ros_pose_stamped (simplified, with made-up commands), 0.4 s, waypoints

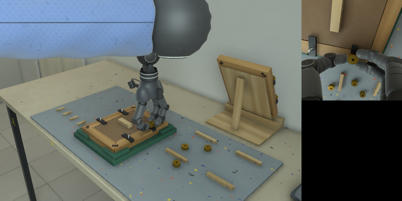R 775 -241 62, 1 0 -100, 99 15 1, 19, tips 0 -22 159, 15 19 160, -15 20 160. Base. Camera 154 -921 614, 61 66 -44, 73 -68 -1
pose: {position: {x: 0.7746, y: -0.2409, z: 0.0616}, orientation: {x: 0.653, y: 0.757, z: 0.002, w: 0.003}}
gripper: {position: 0.0194}
thumb: {thumb_x: 0.0000, thumb_y: -0.0223, thumb_z: 0.1586}
index: {index_x: 0.0152, index_y: 0.0190, index_z: 0.1604}
middle: {middle_x: -0.0152, middle_y: 0.0202, middle_z: 0.1602}
base: {forward: 0.0000, left: 0.0000, turn_left: 0.000}

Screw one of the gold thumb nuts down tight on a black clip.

pose: {position: {x: 0.7757, y: -0.2422, z: 0.0627}, orientation: {x: 0.328, y: 0.945, z: 0.001, w: 0.005}}
gripper: {position: 0.0219}
thumb: {thumb_x: 0.0000, thumb_y: -0.0227, thumb_z: 0.1585}
index: {index_x: 0.0152, index_y: 0.0202, index_z: 0.1604}
middle: {middle_x: -0.0152, middle_y: 0.0219, middle_z: 0.1603}
